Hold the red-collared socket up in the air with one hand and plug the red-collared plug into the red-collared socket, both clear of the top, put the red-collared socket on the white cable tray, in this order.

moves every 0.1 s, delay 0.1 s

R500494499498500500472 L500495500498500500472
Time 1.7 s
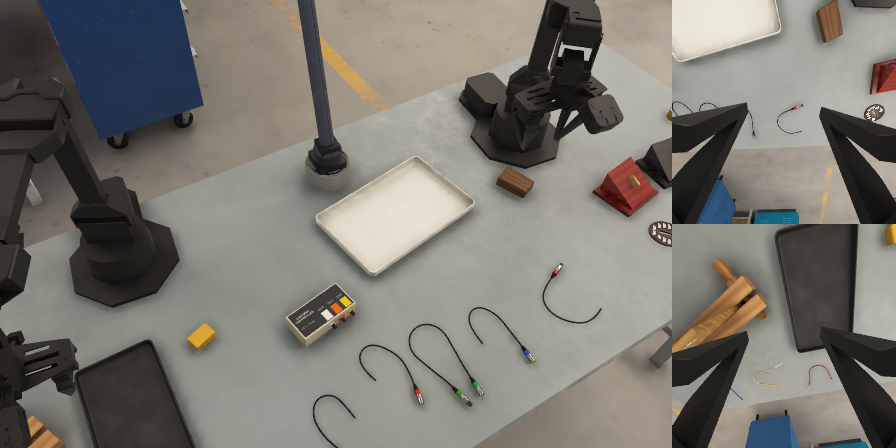C550 R402689325500600503592499539066 L593665431500600501592499539066

R509490501497500499500 L501497499
R524485504495499499500 L503501496
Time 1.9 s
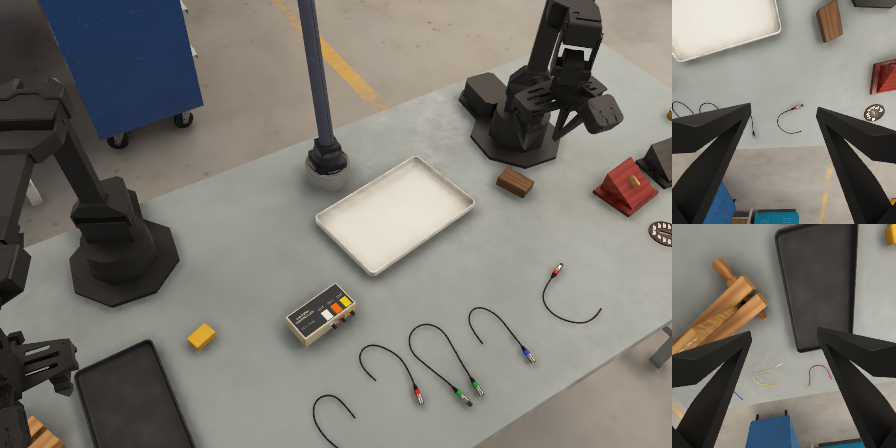C550 R402689325500600503592499539051 L593665431500600501592499539051

R544487506495497499500 L505505493499501500500
R562492509496494500500 L509509490500502499500
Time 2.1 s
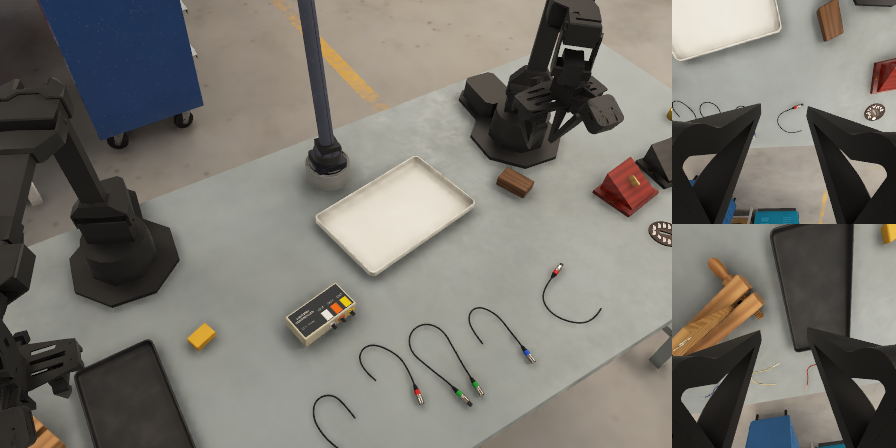C550 R407688326500600503592499540038 L593665430500600500592500539038

R574496511496490501500 L513512485501503498500
R580498513496486502500 L515514481501505498500
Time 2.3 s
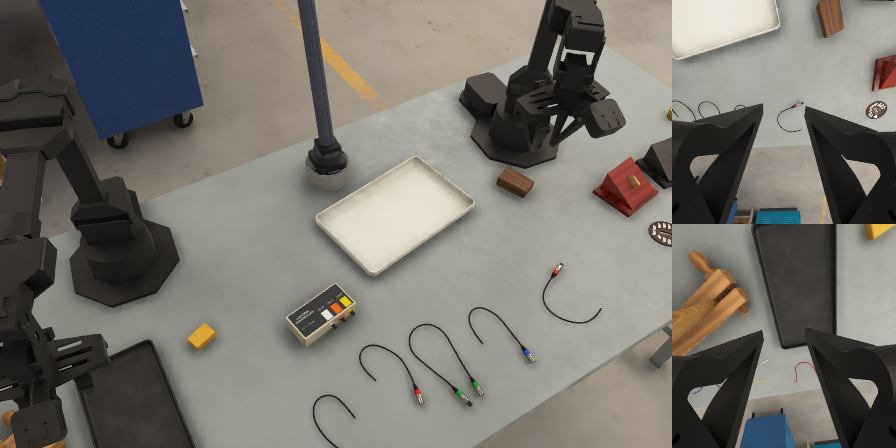C550 R418688327499600502590500543038 L594667428501600501593499538038

R583499513496481502500 L518517477502509497500
R585499511497475503500 L519521475504513496500
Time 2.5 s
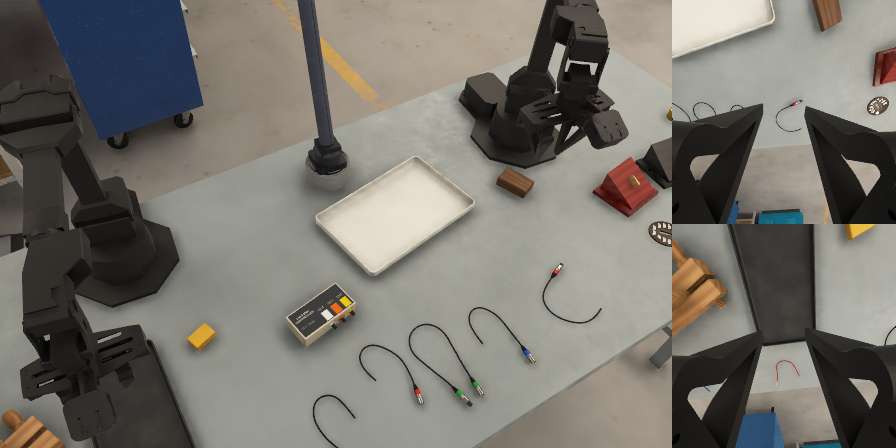C550 R430689330497600501586502551038 L597670426502600502594497534038

R586499510496470503500 L520523476506517494500
R586501510495465504500 L519523479508519494500
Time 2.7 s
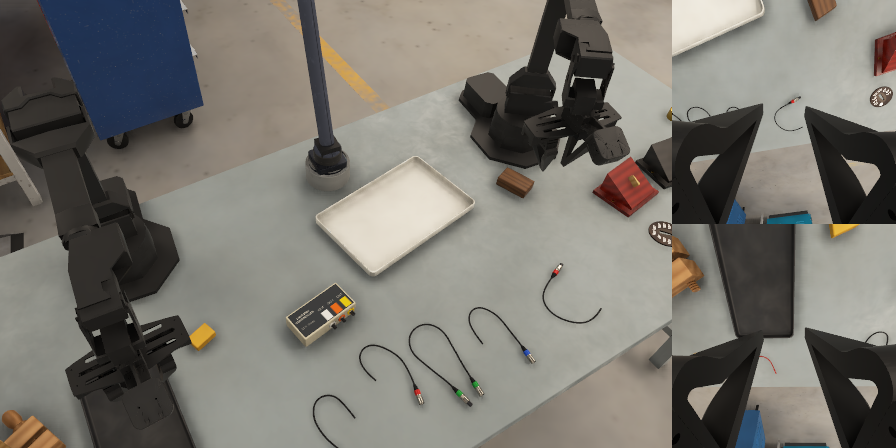C550 R443689331496600499578504563038 L600674422506600506597493525038

R585501511495460505500 L518522482509521494500
R585500512494455507500 L516521485510521495500
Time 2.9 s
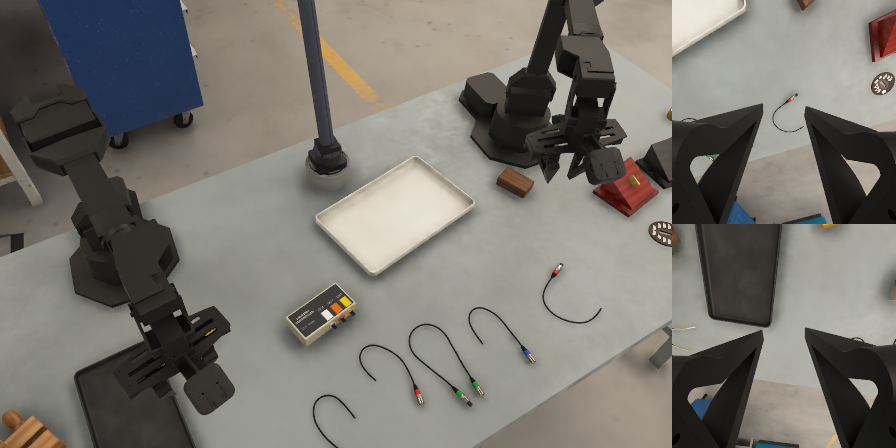C550 R456690333493600496563507577038 L602678419510599510599489513038

R583499512494452508500 L515521487511522495500
R579499512493449508500 L513520487511521496500
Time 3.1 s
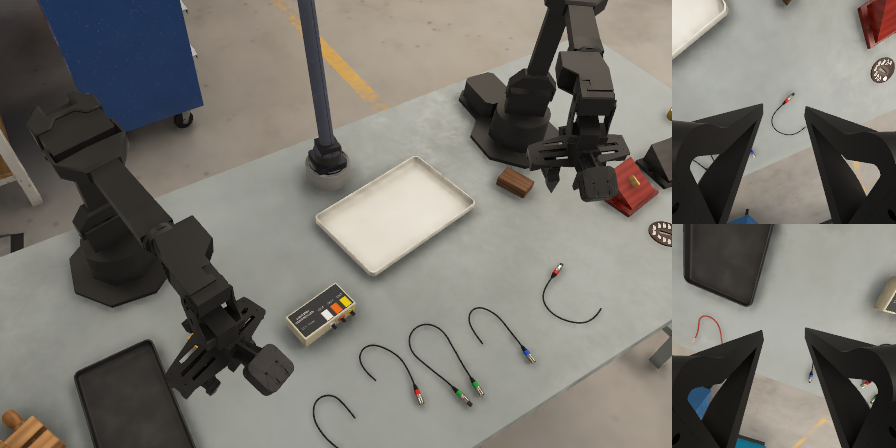C550 R469691335490599491541512591038 L605682418514598515599486499038

R574500511493448508500 L512520487511521496500
R570501511493448508500 L511520487512521497500
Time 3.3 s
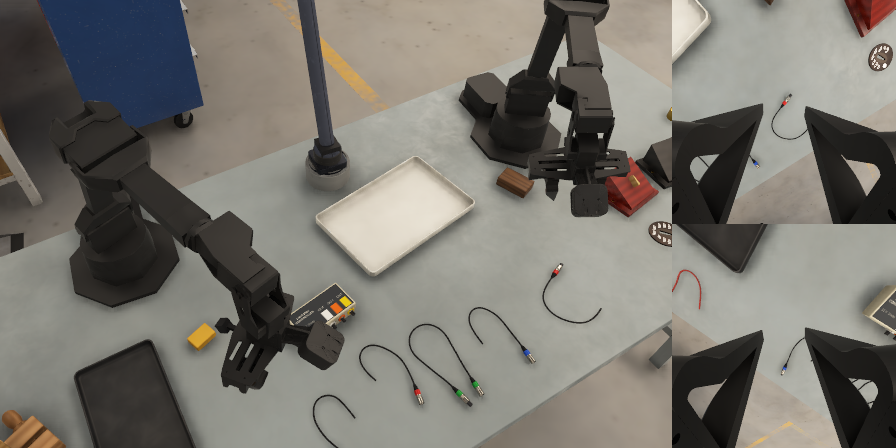C550 R480692337489598486512516598038 L606686416518596520598485486038

R566502510493449509500 L510521488512521498500
R562502508493449509500 L509522489513521498500
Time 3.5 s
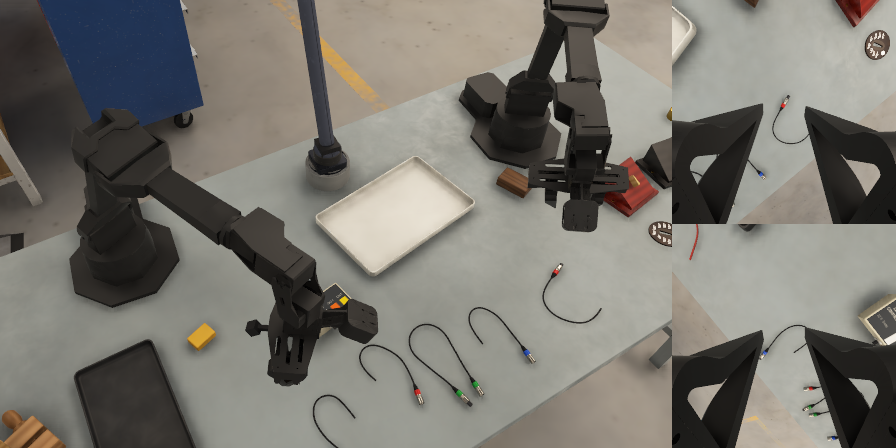C550 R490693338489597480483518597038 L608689414522594524595485473038

R559503508492449509500 L509523490513521499500
R556503508492449509500 L509525490514521499500
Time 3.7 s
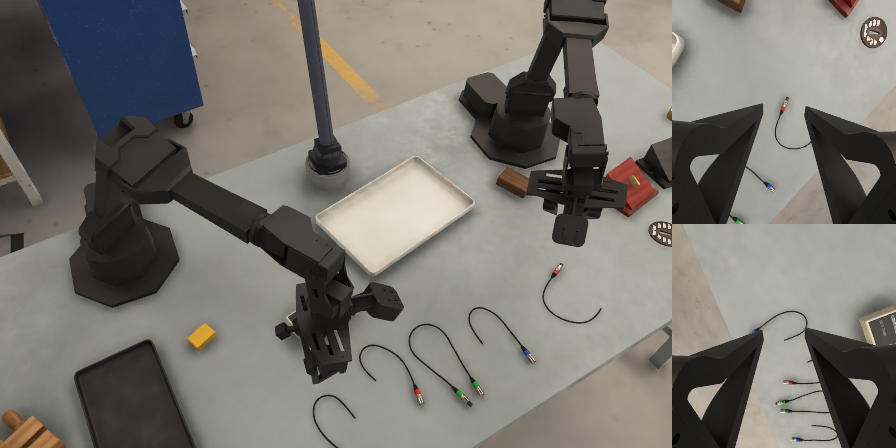C550 R499695340490596474455519587038 L609694413526592529591487461038

R554505508491449509500 L508527489513520500500
R552506507490449509500 L506530488512519501500
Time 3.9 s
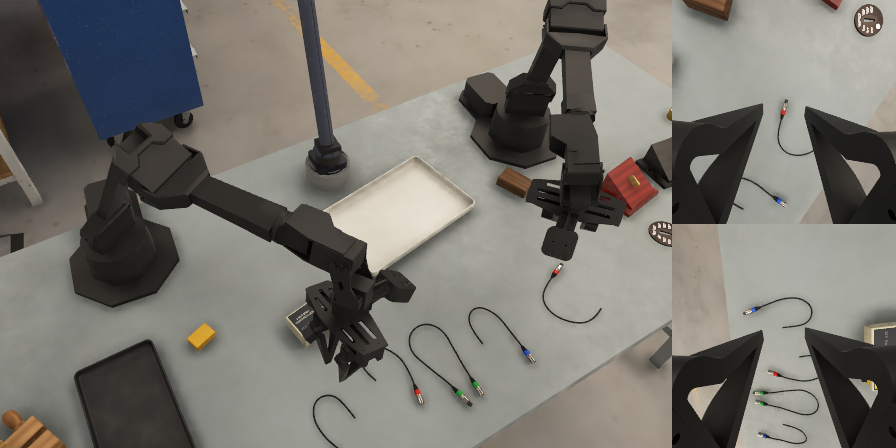C550 R507697341492594468431518570038 L611698412529590533586491450038

R551508506490449509500 L505531490510516501500
R551509506489449510500 L504531494508512501500
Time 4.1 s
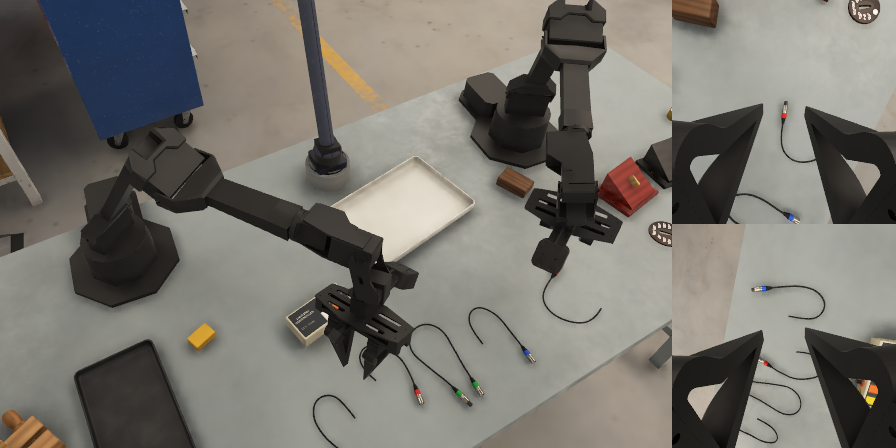C550 R514699342496593462413516547038 L611704411532587537581495441038

R550512506488450510500 L503528496505507500500
R550516505488450510500 L503524497
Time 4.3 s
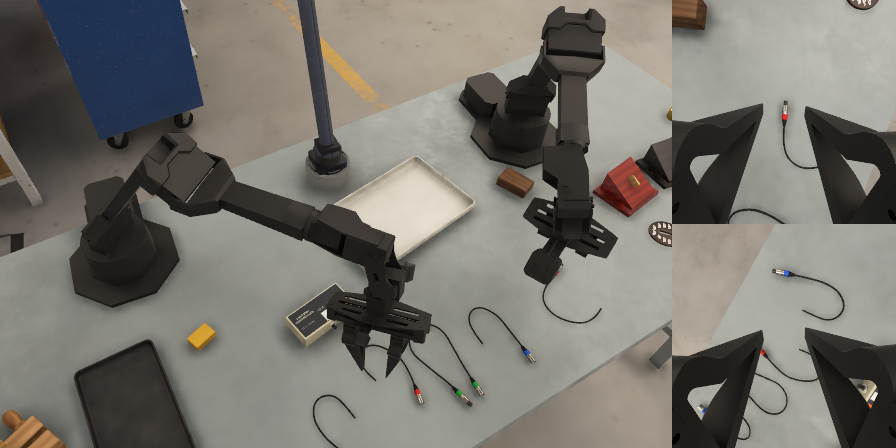C550 R522702343501590457403511520038 L612708410533586538578498437038

R546522505489456508500 L503521498
R542528504490465506500 L502518498
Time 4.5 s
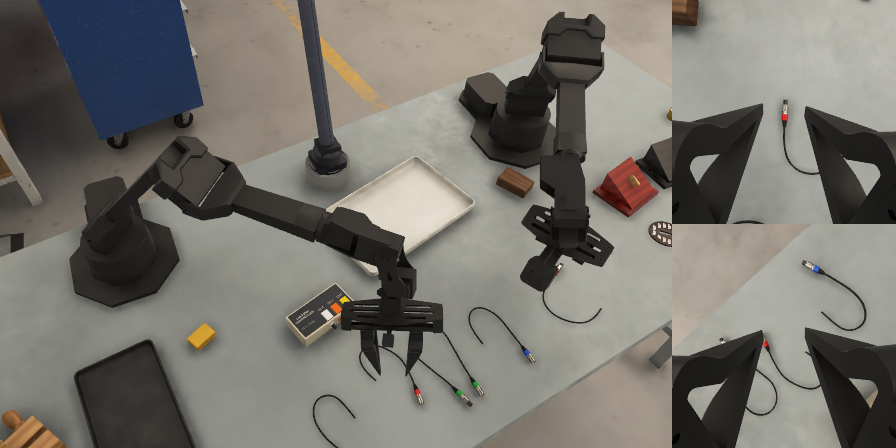C550 R529707344507588454400505493038 L612712409534586539577499437038

R532529504493477503500 L502514498
R521527504496487501500 L502511499
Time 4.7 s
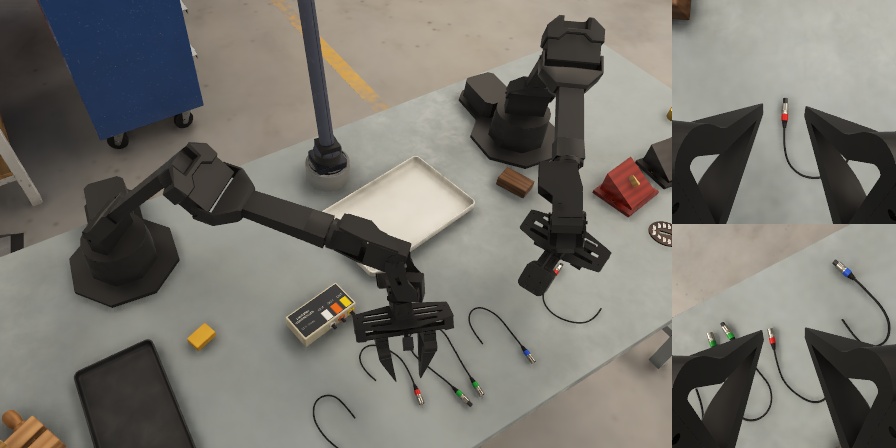C550 R534713345511587452403500478038 L612715409534586539577499436038

R512517502 L502507499
R507506501
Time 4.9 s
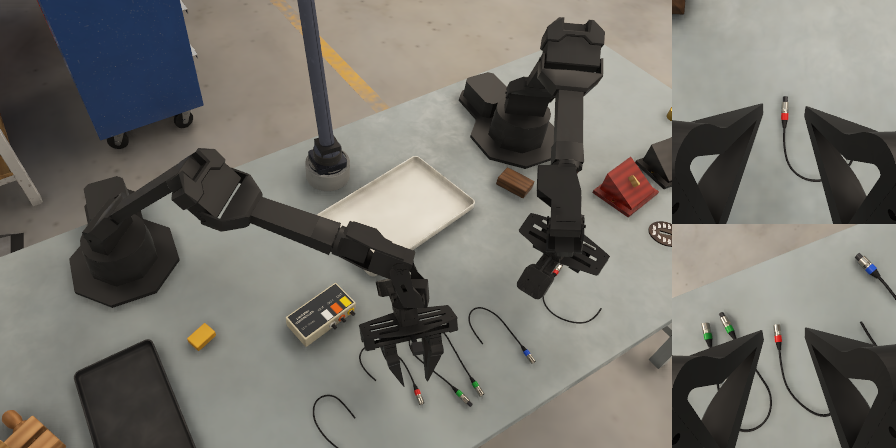C550 R536718345513587452404500474038 L612717409534586539577499436038

hold
hold
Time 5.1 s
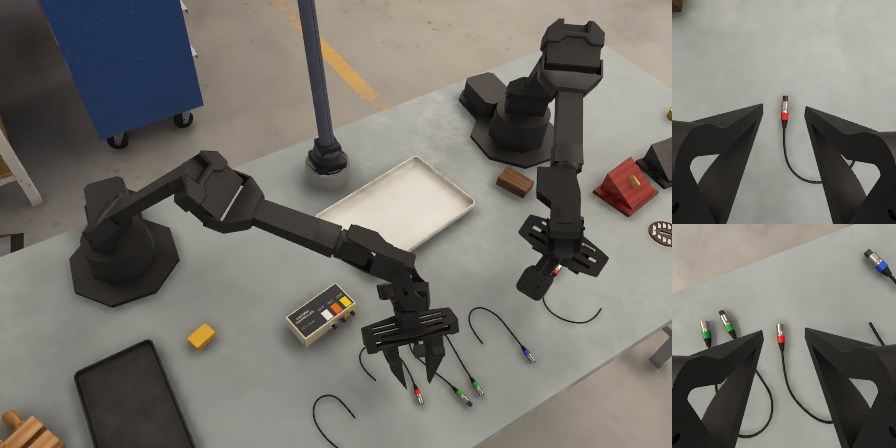C550 R536719345513587452404500473038 L612717409534586539577499436038

hold
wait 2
R503500501499499499496 L502501496499500500496
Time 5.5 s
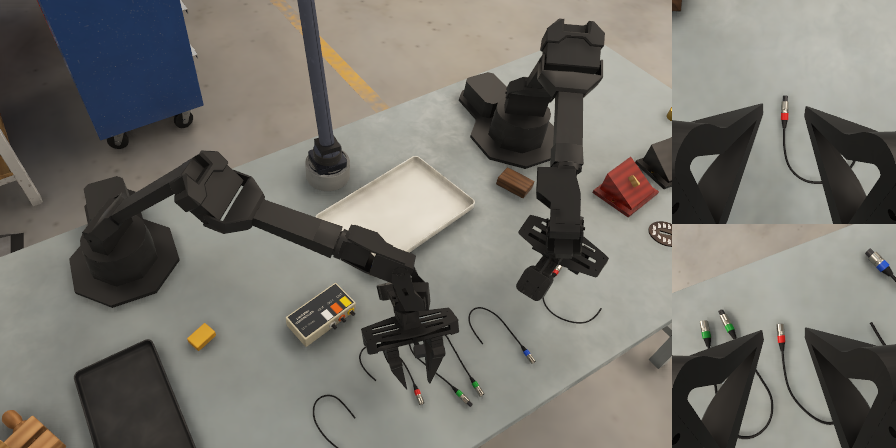C550 R536719345513586452404500473038 L612717409534586539577499436038

R504504501499498499492 L502506493499499501492
R505512501499497498500 L501514492499498502500
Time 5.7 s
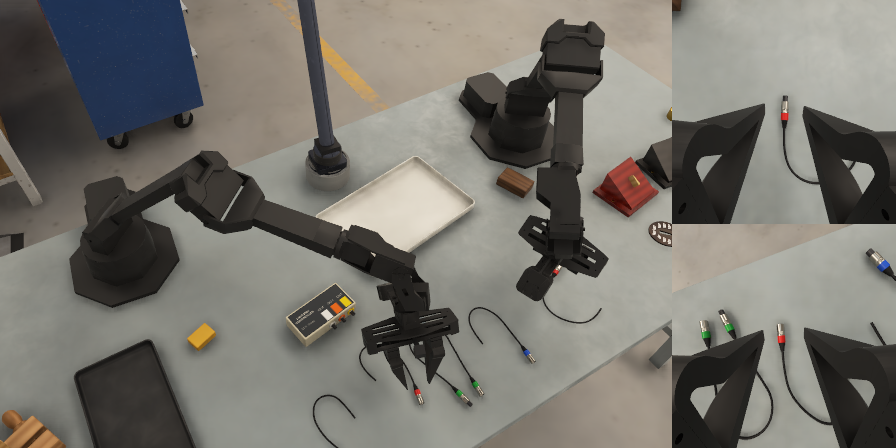C550 R536720345514586452404500472030 L613718409534585540577499436030

R505518502499497498495 L501520492500498502495
R505521501 L501524495500498502500
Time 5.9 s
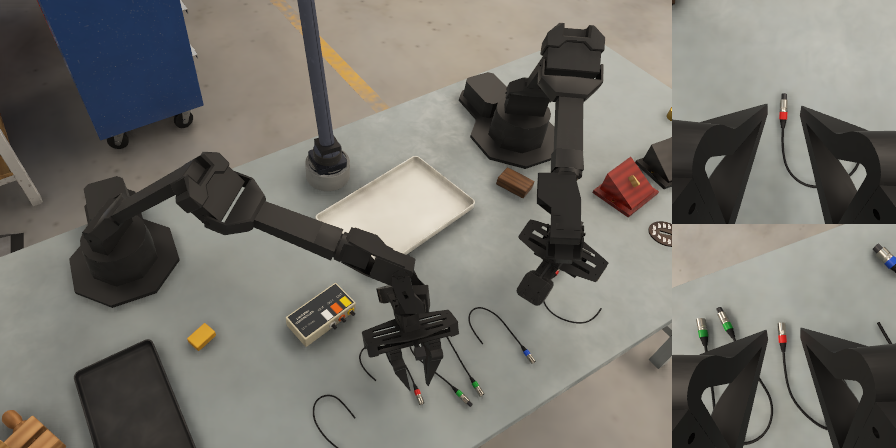C550 R537723345515586452404500471025 L613721408532586540578500437025

R504520500499498498496 L502524497500499501496
R503515500 L501519499
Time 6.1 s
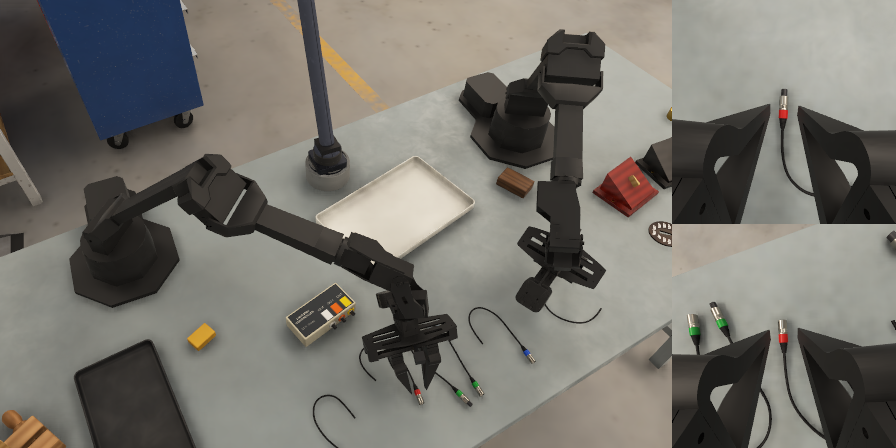C550 R537727345516586452405501470021 L613725408532586541578501437021

R502509500 L501514500
R501503499499500499500 L500508501500499500500
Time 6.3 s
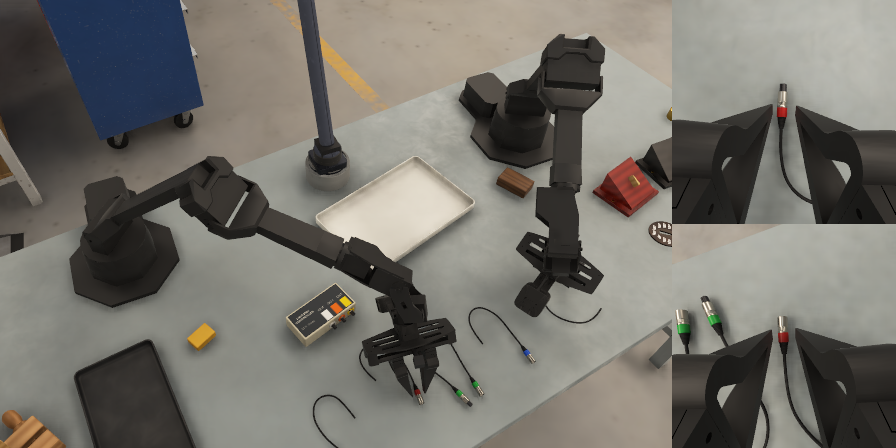C550 R538729346516586452405501470021 L613728408531586541578501437021

R501499499 L500503500
hold
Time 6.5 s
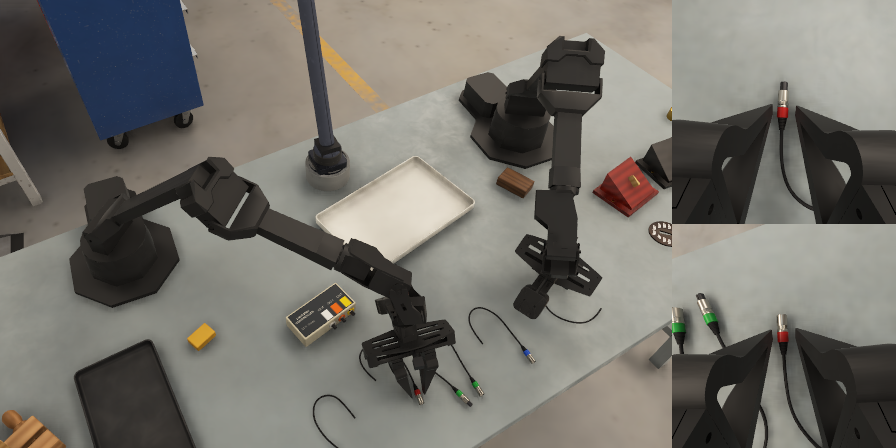C550 R538730345516586452405501470021 L613729408531585541578502438021

R501498499499500499479 L500499500500500500479
hold
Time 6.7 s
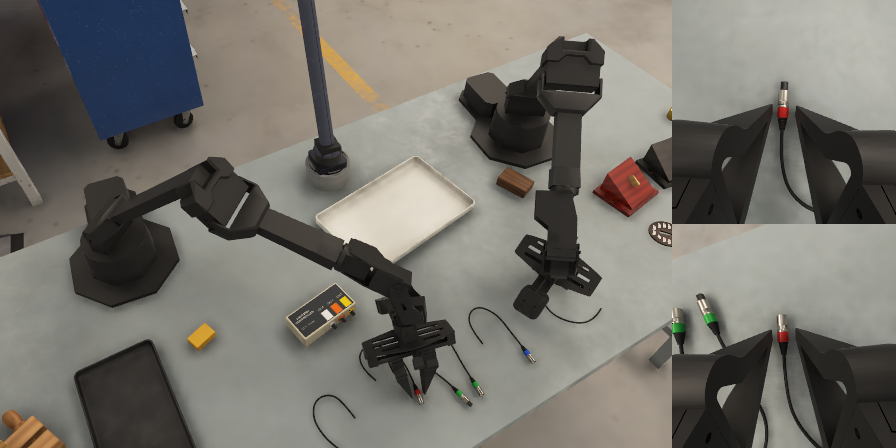C550 R538730345516586451405501470017 L613729408531585541578502437018

hold
L500499500
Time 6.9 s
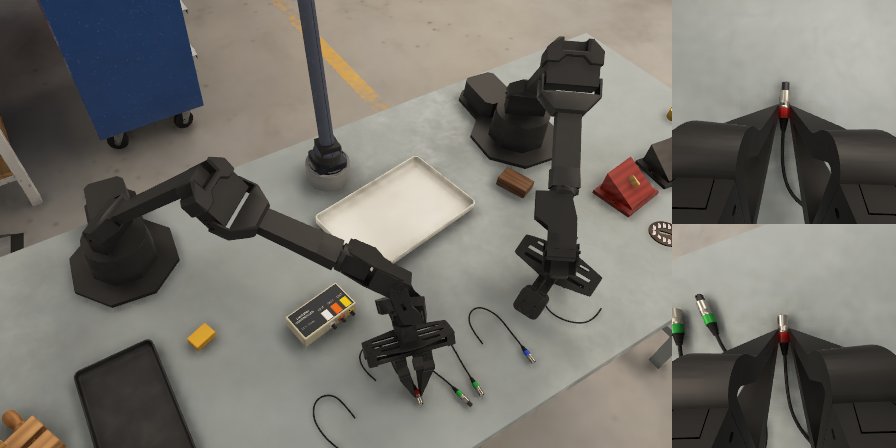C550 R538730345516586451405501470008 L613729408532585541578501437009

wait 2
R503471499499500497500 L500479496497500501500
R504447499498500495500 L499459493494499501500
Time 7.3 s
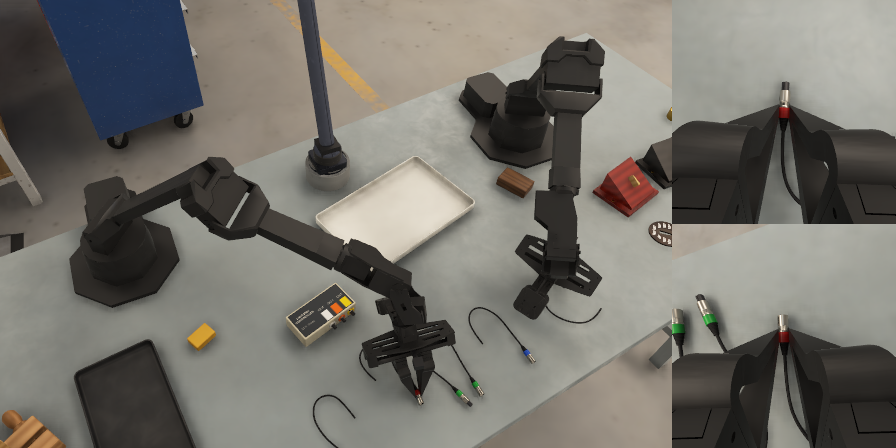C550 R538730345516586451405501470008 L613729408532585542578502437009

R502426504499499494500 L496436491492496504500
R502407511499497491500 L490417489488491508500
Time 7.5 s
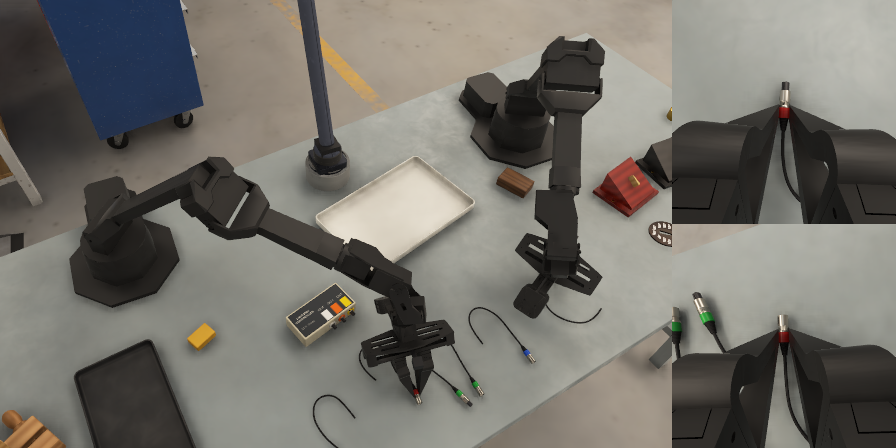C550 R536728346514586452405499470008 L612725408531585542579502438009

R502398525500493486500 L479412489485481517500
R498403540502489484500 L468417489483472524500
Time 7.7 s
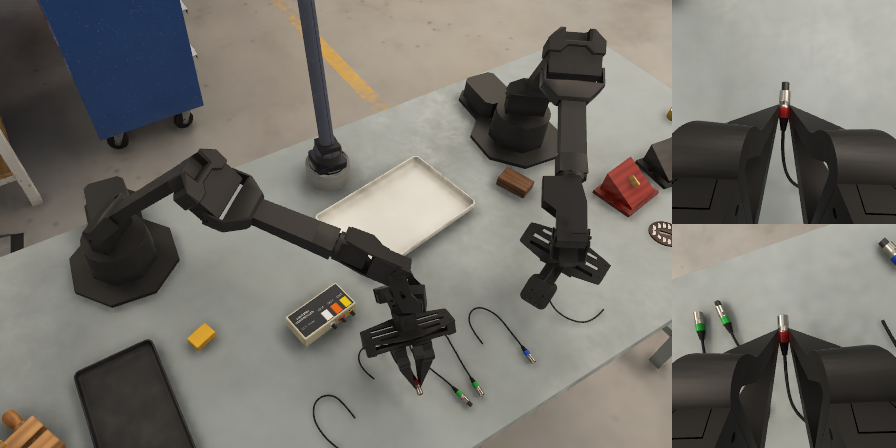C550 R537716348519586453405503468008 L610714407522589540583505444009

R496414557504486482500 L457425488483465530500
R496423568505485482500 L449433487484462532500
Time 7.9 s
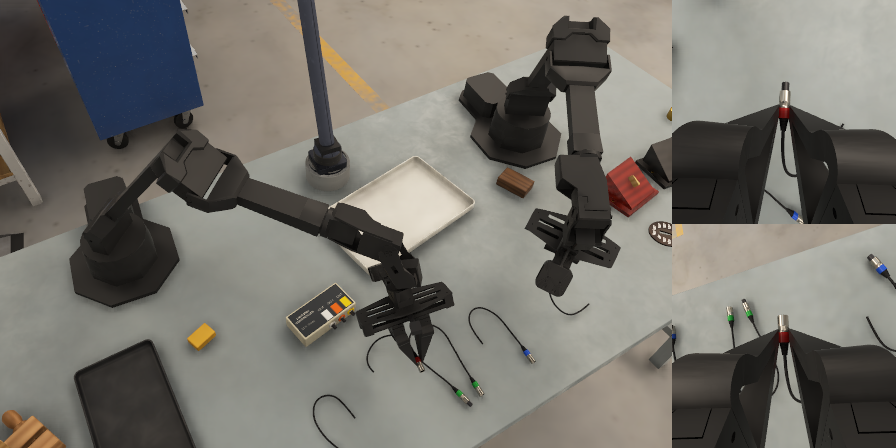C550 R536706355527586456408509462008 L604706405502593537591514460009

R496432576505486482500 L442442487488461534500
R496440580506487482500 L436450486491461534500
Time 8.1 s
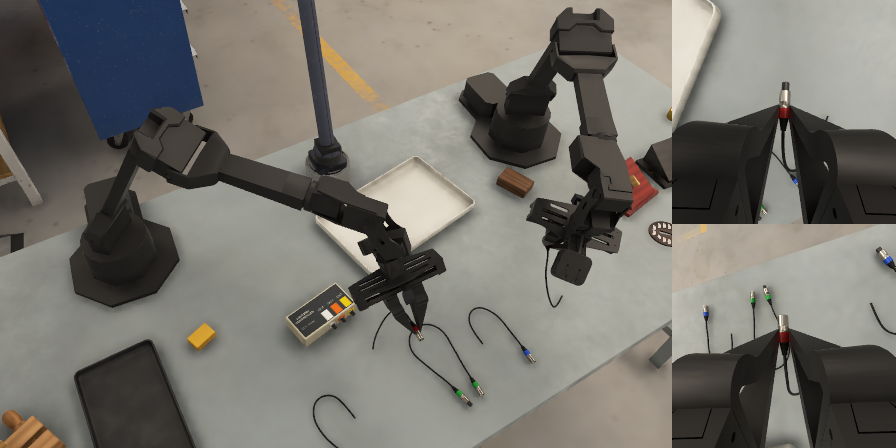C550 R535699366536585462412517455008 L595699404479593530594528479009

R495449582506487483500 L430456486495461535500
R495456583507488484500 L424461486498462535500
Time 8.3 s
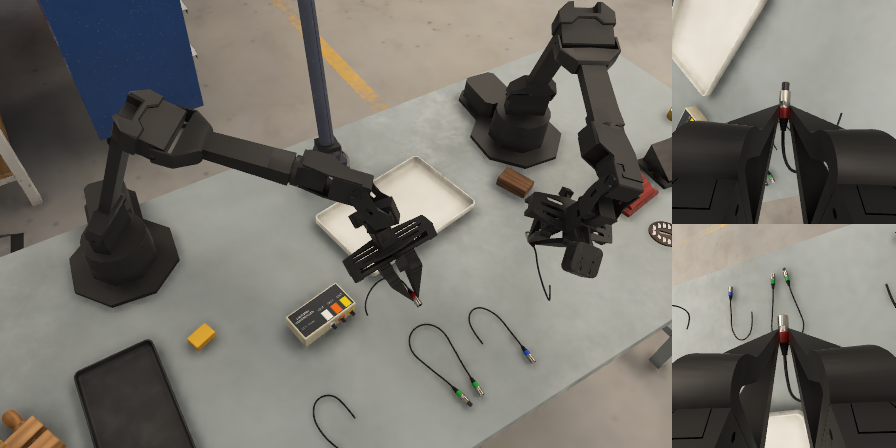C550 R535694379544584468417525450008 L585695401457588522590544499009

R495464583507489485500 L419465487501464534500
R497470581507490486500 L417469489503468532500
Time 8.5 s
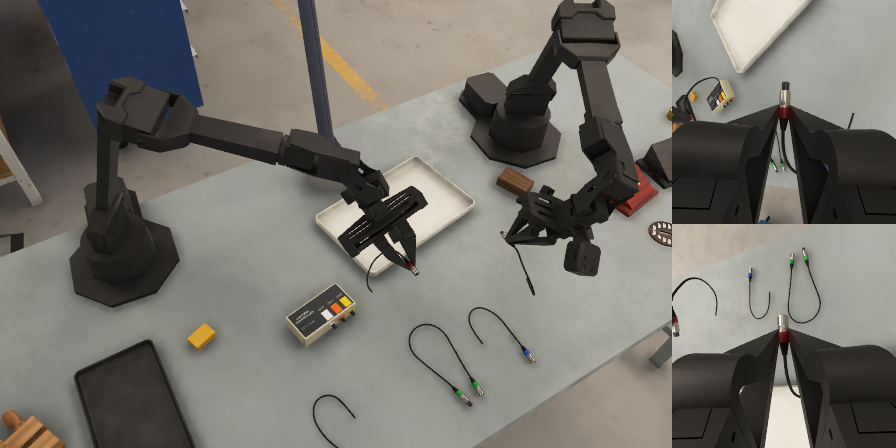C550 R534691391551582474421532447008 L573692399438578512579559518009

R499474573506491488500 L422473494503474527500
R501479562505492490500 L433476499502481521500
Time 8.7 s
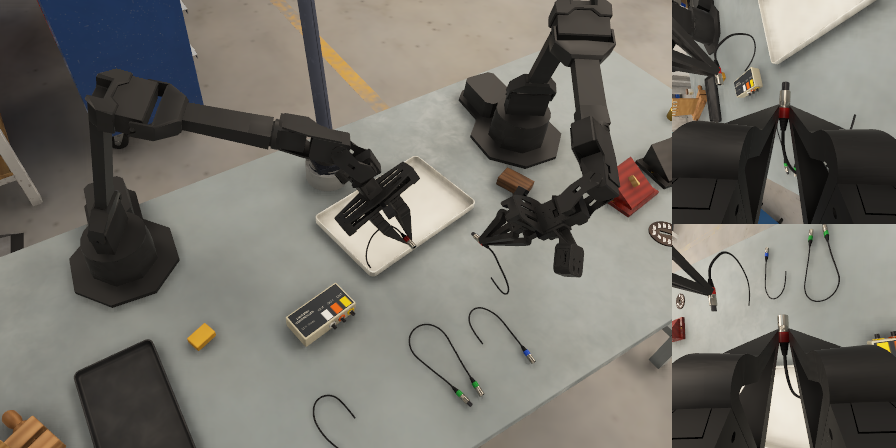C550 R534690403556580479426537444008 L561691397426567505565569533009

R505489544503494493500 L449479505499488514500
R509498528502496495500 L464480509498493508500
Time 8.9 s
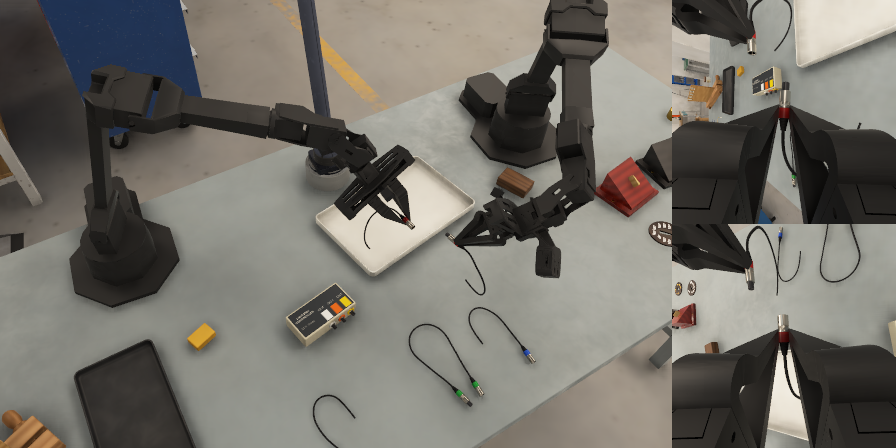C550 R534690411558580483429540443008 L551691397421561500556573540009

R509499514501497497500 L479480508
hold
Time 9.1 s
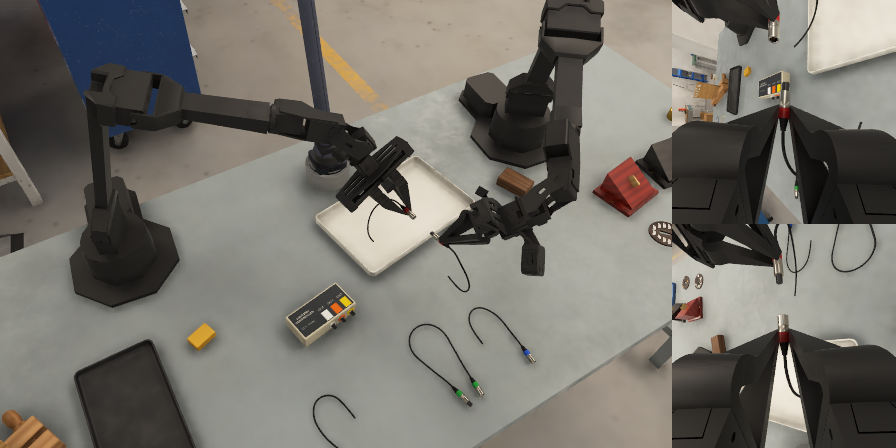C550 R535691414560579484430541442008 L547692399419559499553573542009

R505498503 L495479503
hold
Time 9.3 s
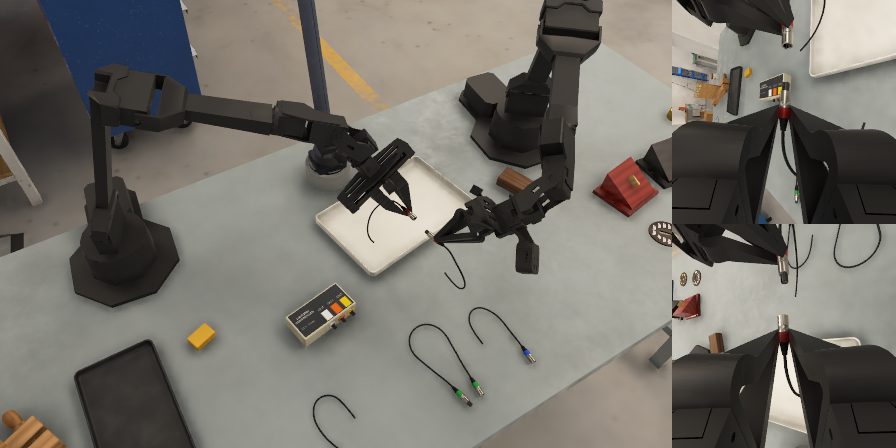C550 R536692414559580485430541441008 L547692399419559499553573542009

hold
hold
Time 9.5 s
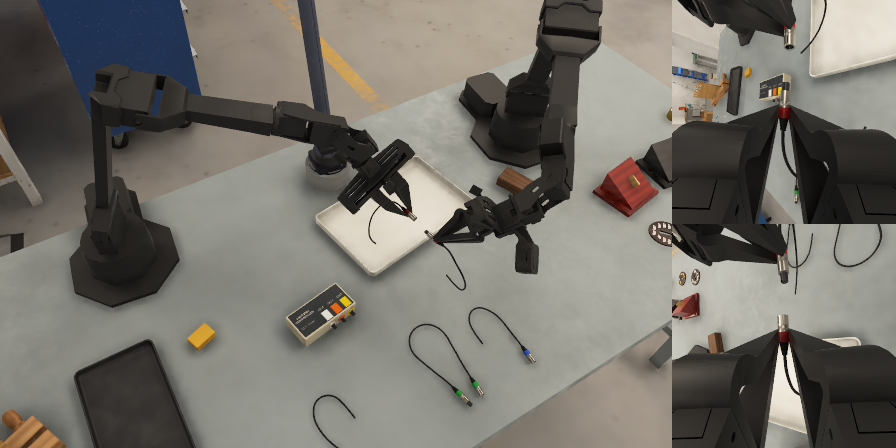C550 R536692414559579485430541441008 L547692399419559499553573542009

hold
hold
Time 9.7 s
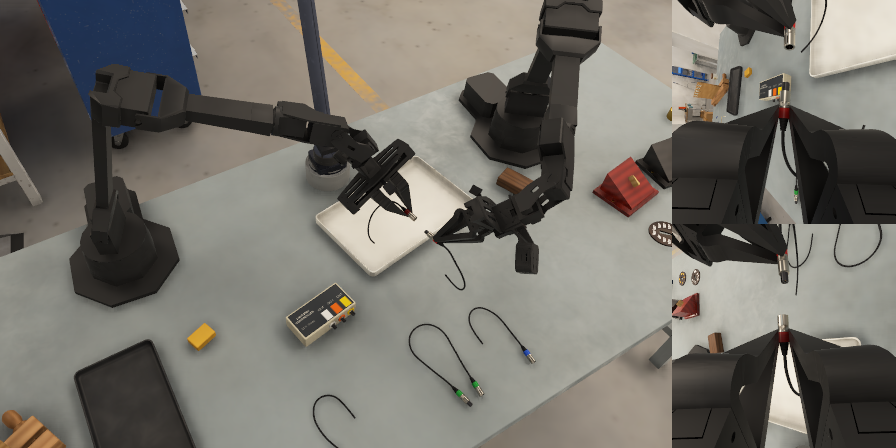C550 R536692414559579485430541441008 L547692399419559499553573542009

hold
hold
